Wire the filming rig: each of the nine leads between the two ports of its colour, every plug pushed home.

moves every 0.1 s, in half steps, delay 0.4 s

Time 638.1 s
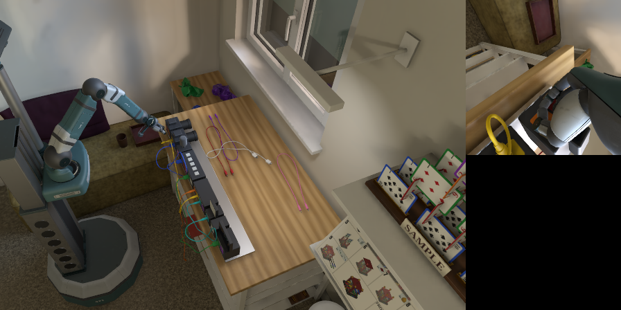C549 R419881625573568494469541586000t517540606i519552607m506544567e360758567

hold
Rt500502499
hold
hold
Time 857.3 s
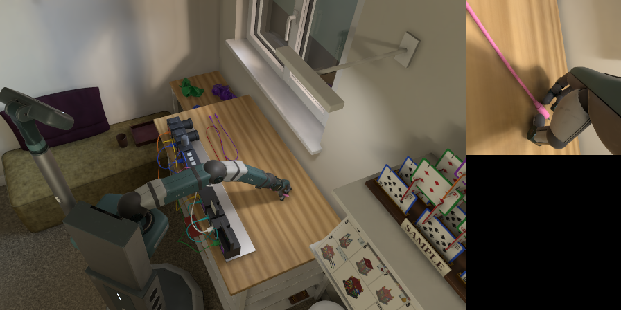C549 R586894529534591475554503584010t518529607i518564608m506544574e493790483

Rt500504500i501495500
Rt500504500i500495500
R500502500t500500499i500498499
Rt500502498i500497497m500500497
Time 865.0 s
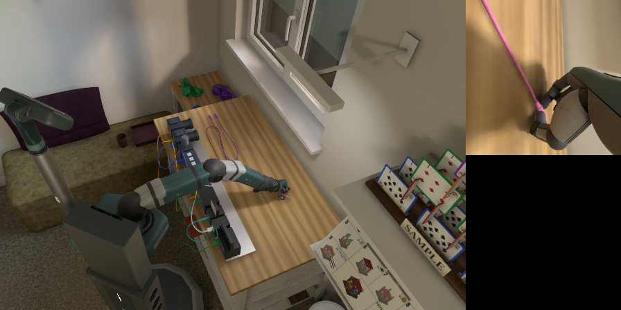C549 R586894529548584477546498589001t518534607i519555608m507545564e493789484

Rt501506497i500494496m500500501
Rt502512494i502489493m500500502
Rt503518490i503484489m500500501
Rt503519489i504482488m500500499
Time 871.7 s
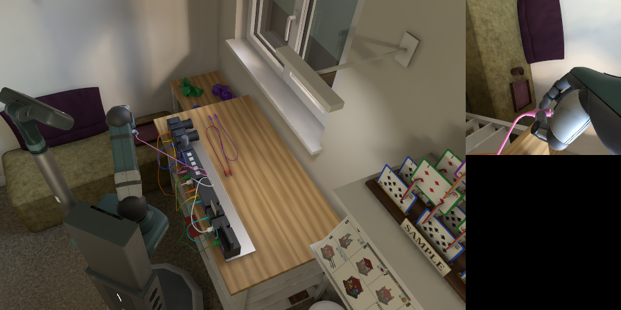C549 R381859603537587532424508565001t517534607i519555610m507546563e401747510

Rt500509495
hold
hold
hold
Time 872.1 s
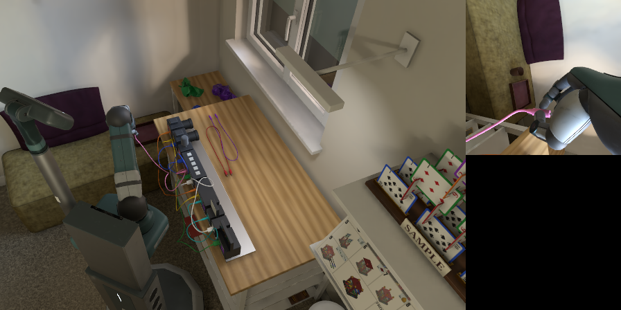C549 R381859603536587533424508565001t519534607i519555609m507546562e401747510

hold
hold
hold
hold
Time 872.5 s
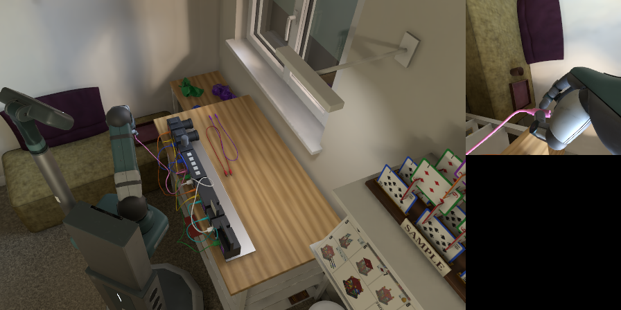C549 R381860603536587533424508565001t519534607i519555609m507546562e401747510

hold
hold
hold
hold
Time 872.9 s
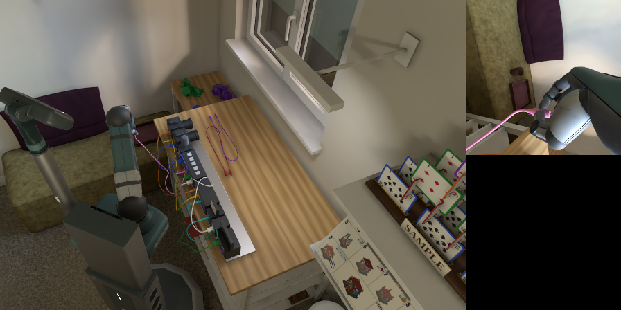C549 R381860603536587533424508565001t519534607i519555609m507546562e401747510

hold
hold
hold
R503500500
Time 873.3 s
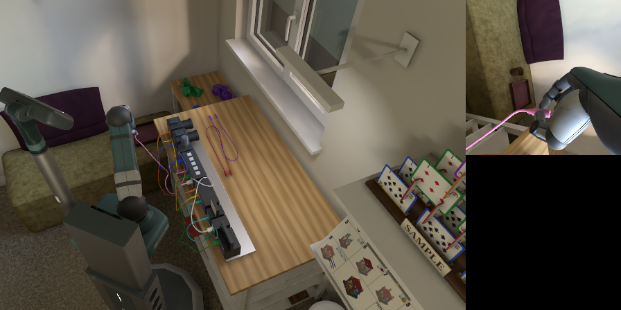C549 R381860603536587533424508565001t519534607i519555609m507546562e401747510

R512500508500504500500
R523500517501506502500
R536498529504508502500
R547498538505512503500
R555500542505512503500
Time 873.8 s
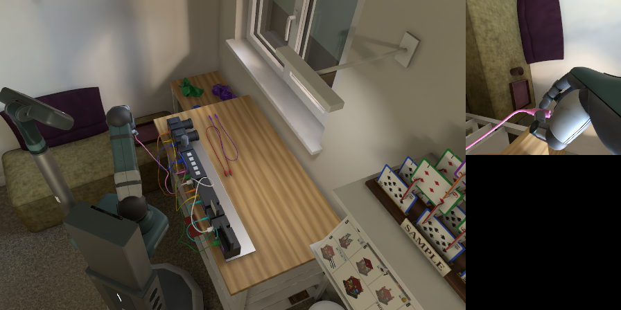C549 R382860603537587533424508565001t519534607i519555609m507546562e401747510

R555500542507512502500
R554500540508512503500
R553502539508512503500
R549502534507510502500
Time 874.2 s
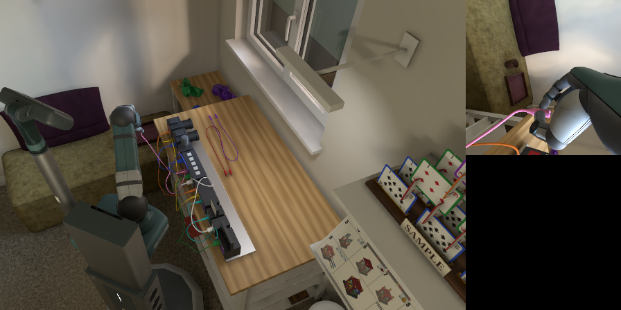C549 R390859610537587532429504570001t519534607i519555609m507546562e404749512

R545502530507510502500
R539502527507508502500
R540504524507508502500
R540504524507508502500
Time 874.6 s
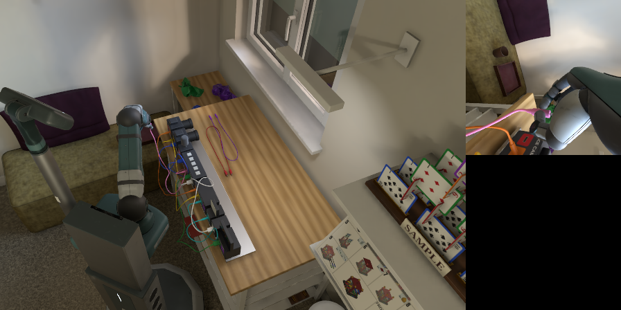C549 R401860619538586533436499576001t519534607i519555609m507546562e409753516

R540504524507508502500
R534504521507508502500
R530504519504506502500
R526502514503504500500
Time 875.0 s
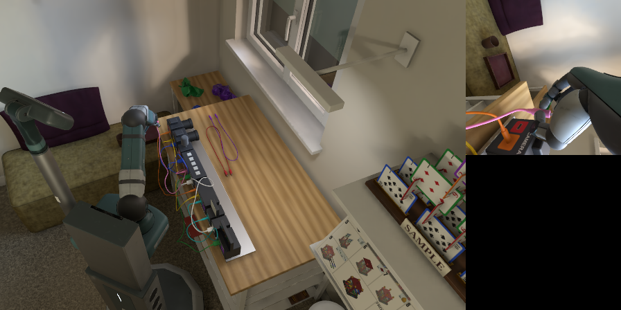C549 R410860624539585535441494580001t519534607i519555609m507546562e413757518

R523502511502504499500
R521502511
R519502510500504500500
R519502510
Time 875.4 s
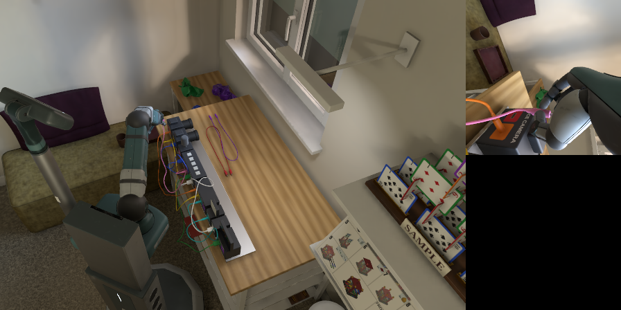C549 R416861628539585536445491583001t519534607i519555609m507546562e416760520

R519502510500504500500
R518502508
R516500510
R515500508500502500500
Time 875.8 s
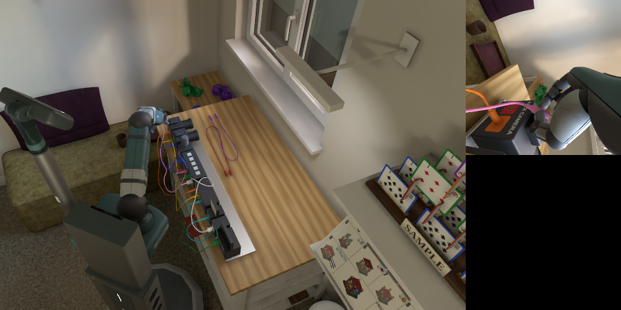C549 R421862631540584535446490584001t519534607i519554609m507546562e418762521

R515502505500502500500
R517502507500502500500
R515502508500502500500t499510495
R515504508500502500500t499511494i502489492m500500501
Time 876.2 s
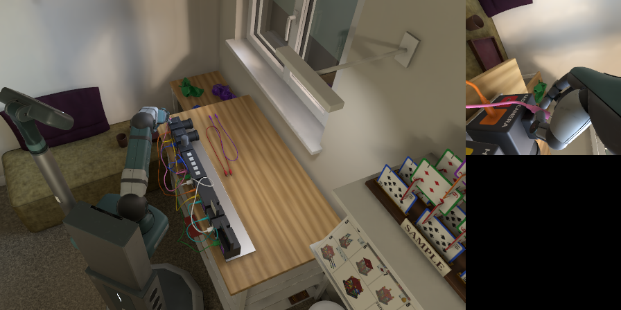C549 R425862633541584535448490585001t519534607i519554609m507546562e420764522

R515506508500502500500t500513493i502487491
R514504507t501515492i503485489
R511504504500502500500t502516491i504484488
Rt502518490i504482487
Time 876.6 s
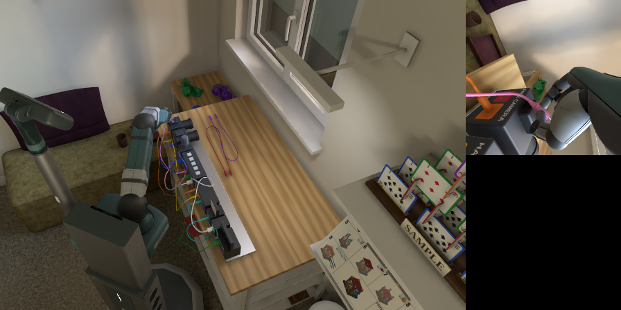C549 R428862635542584534450491586000t518534606i519554608m507546562e421766523

Ri504482487
hold
hold
R499500498
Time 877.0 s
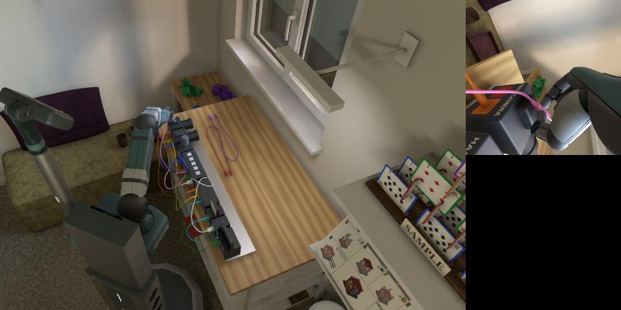C549 R430862636542585533451490587000t517535606i519554608m507546563e422767523

R495496497
R489490491499498498500
R484484482496498501500
R477482467491498502500t502513493i503485489m500500499
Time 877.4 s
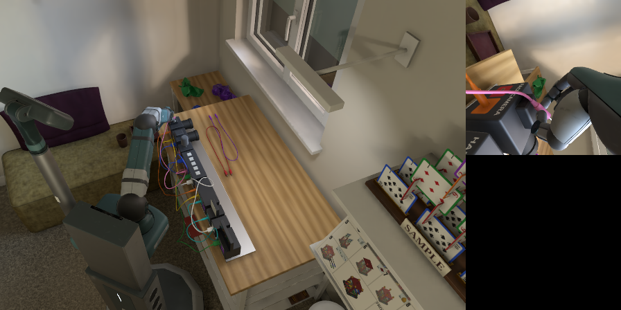C549 R430862636542585533451490587000t517535606i519554608m507546563e422767523

R472486456484498503500t502509496i503489492
R469488450481498503500t501508497i502490493
R472490447481500503500t502510496i503488492
R480496443480502504500t502512494i503487490
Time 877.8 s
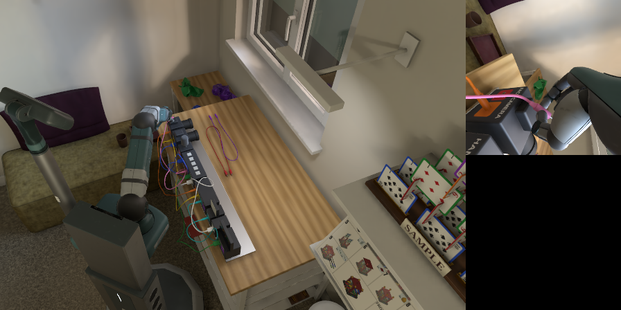C549 R428860633541586532450492586000t517535606i519554609m507546563e421764522

R490500437477504504500t502514493i503485489
R503504434477506504500t502516491i504484487
R511508431477506504500t502517490i504482486
R514510431477508504500
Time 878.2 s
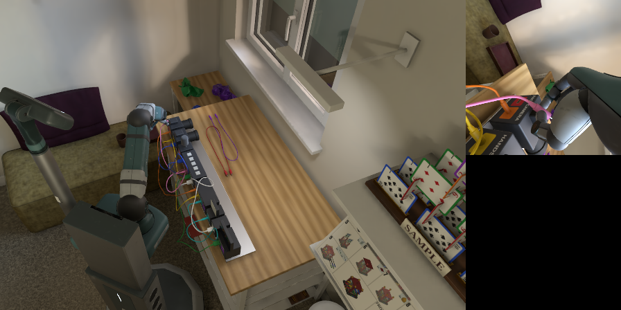C549 R421858621539590521449502586000t517535606i519554609m507546562e419756518

R516510433479508503500
R520514437481508503500t502517491
R524516442484508503500
R526518445486508502500t502516492i504484487
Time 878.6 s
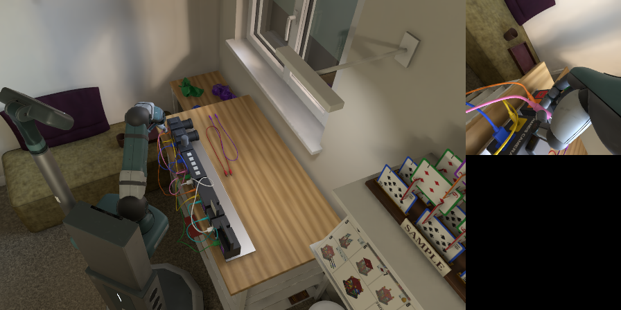C549 R422859606536593504453515587000t517535606i519554608m507546562e419749514

R527516449489508502500t502511495i503487491
R524514458491508502500t501507497i502491493
R516510470493506501500
R508506485
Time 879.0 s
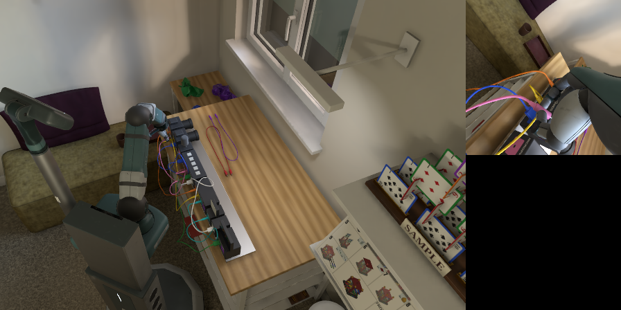C549 R426862592534593490458525587000t517535606i519554608m507546562e421745510

hold
hold
hold
hold
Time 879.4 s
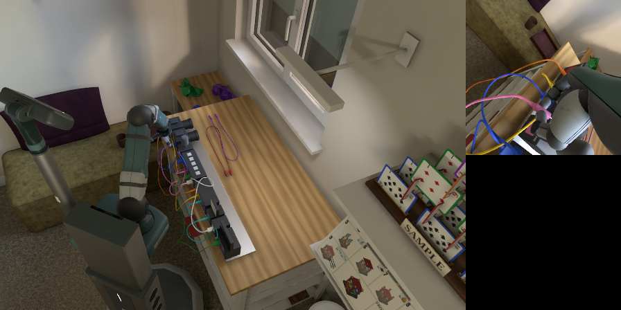C549 R430865584533593483462529588000t517535606i519554608m507546562e423743509

hold
R498496513507496499500
R494490527517492495500
R490486540526488493500
R487484552532484491500
R489484555536484490500t501508497i502490493m500500501
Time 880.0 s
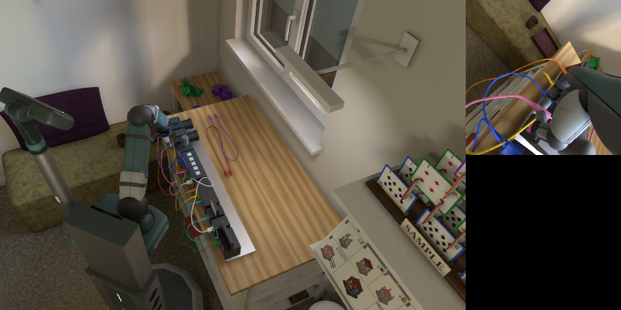C549 R430865584533593483462530587000t517535606i519554608m507546562e423743509

R495486552536486490500t501510496i503488492
R507494544533490489500t501512494i502486490
R517500538529494491500t501514493i502485489
R522504531525496492500t502516492i504484488
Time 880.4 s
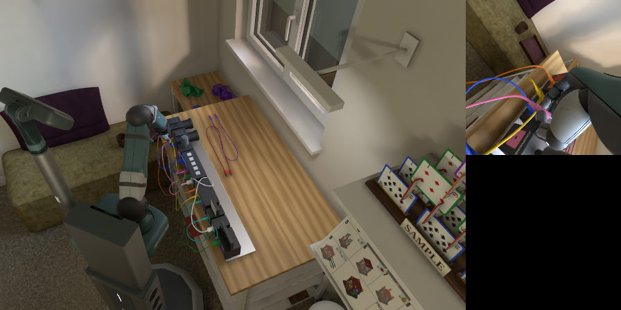C549 R429863591537593498456519588000t517535606i519554608m507546562e422743509

R522504526522498491500t501512494i502487490m500500499
R521504518513500494500t501507497i502490493
R520504514
R518504511502502499500
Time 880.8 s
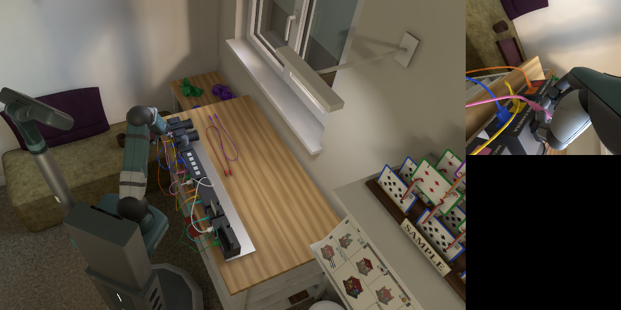C549 R430861604544586527449499586000t517535606i519554608m507546563e422746511

R518504508
R518502508500504500500
R518504508
R518504508500504500500
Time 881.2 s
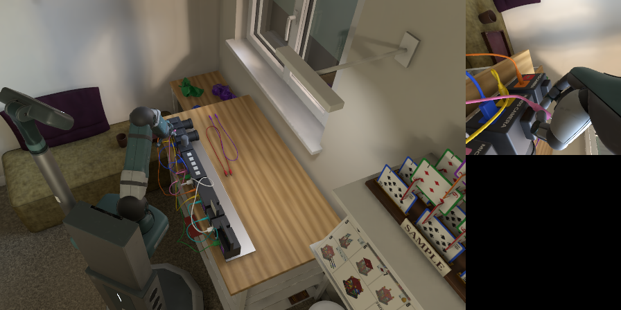C549 R435861609547581535448493585000t518535606i519554608m507546562e424749513

R515506508
R512508505t501510496i503489492m500500501
R508508503t501512495i503487491
R508508503500502500500t501514493i503486490
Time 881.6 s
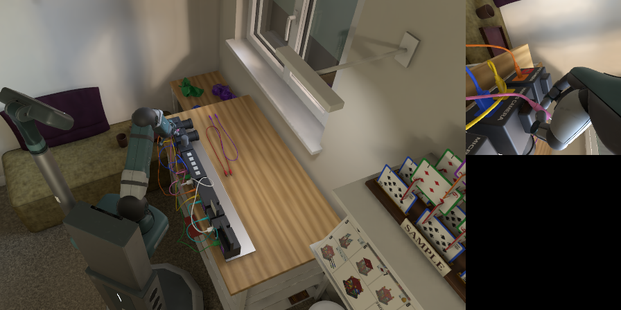C549 R438862611548581535450492586000t518534606i519554608m507546562e425751514

R508508503t501516492i503485489
R507508502t502518490i504483487
R506510500t502519490
hold
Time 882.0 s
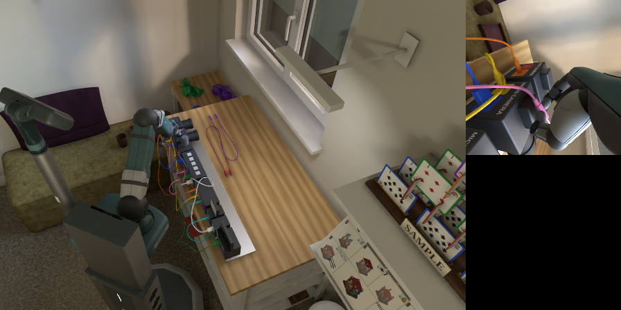C549 R441863612548581534451492587001t518534607i519554608m507545563e426752515

Rt502518491
hold
hold
R506510500
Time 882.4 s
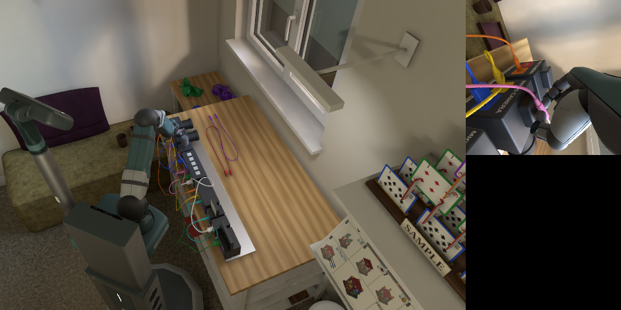C549 R442863612548581534452492587000t518534606i519554608m507546563e427753516

hold
R506512500
R506514500
R506514500
R506516500
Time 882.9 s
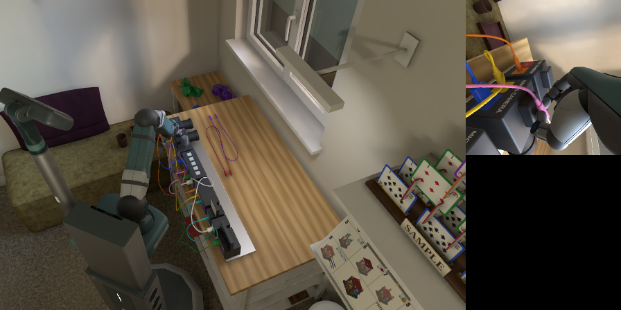C549 R442864612548581534452492587000t517535606i519554608m507546563e427753516

hold
hold
R504512499
R504508499
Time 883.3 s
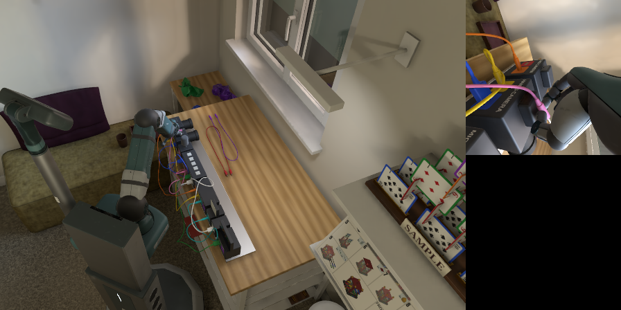C549 R442864613548581534452492587000t517535606i519554607m507546563e427753516

R502502499
R497496497
R491490492500498500500
R484486488
R479486482497496500500t503516492i504484488
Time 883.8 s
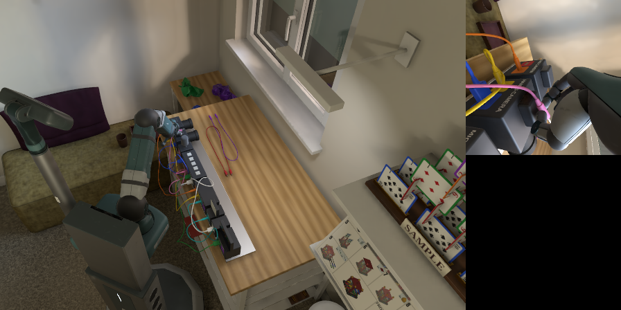C549 R442864613548581534452492587000t517535606i519554607m507546563e427753516

R473488476494496502500t502511495i503487491m500500499
R468494467490498504500t502507498i502490494
R467500460486498505500
R472506456483500505500
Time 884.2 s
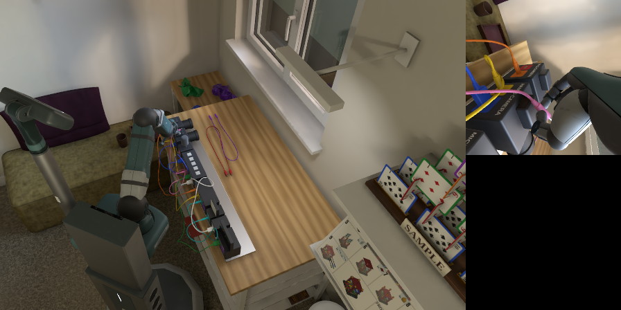C549 R440861611548581534451492587000t517535606i519554608m507546563e426751514

R479510455481502506500t501508496
R489514454481504506500
R499518450481506506500
R506520452481506506500
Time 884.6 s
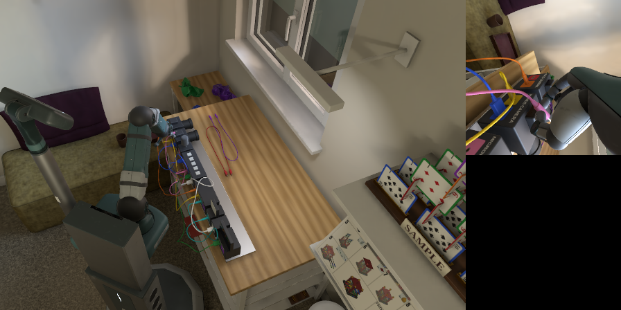C549 R434861604545584529449497586000t517534607i519554608m507546562e423746511

R509522455483506505500
R508526466486506505500
R509526476490506504500
R509524486493504501500
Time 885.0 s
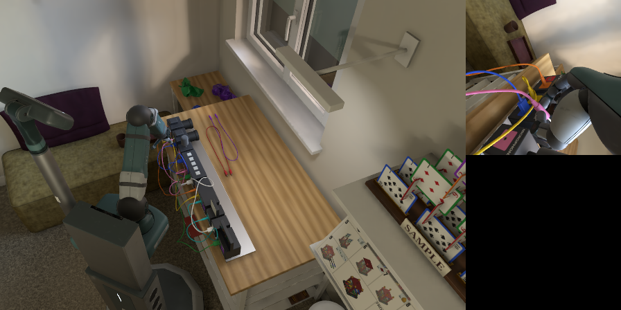C549 R431864593542589516451507587000t517534607i520554608m507545562e422743509

R506516492
R505508496
hold
hold
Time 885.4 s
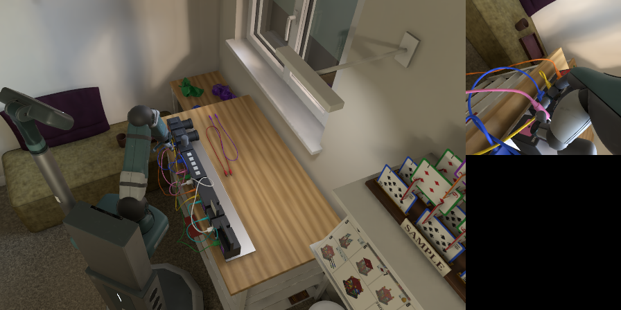C549 R433870585540592504455515588000t517534607i520554608m507545562e423743509

R500500500
R497500500
R493504495498502501500
R488506492500502503500
R482510489500502503500
R479512489498502504500
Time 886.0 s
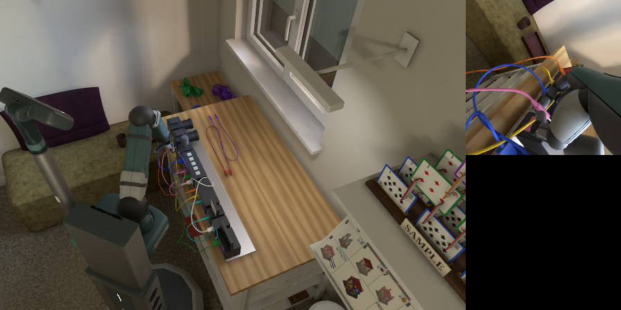C549 R433871584540592503456516588000t517534607i520554608m507545562e424744510

R485520492498504504500
R492528497498504504500
R497532500498506504500
R501532502498506504500
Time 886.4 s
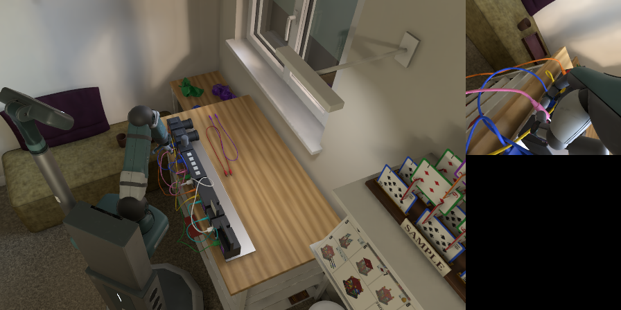C549 R431872583539592503456515589000t517534607i520554608m507545562e423744510

R510524505500506503500
R515516508501504502500
R516508510501504502500t502508496m500500501
R517506507500504500500
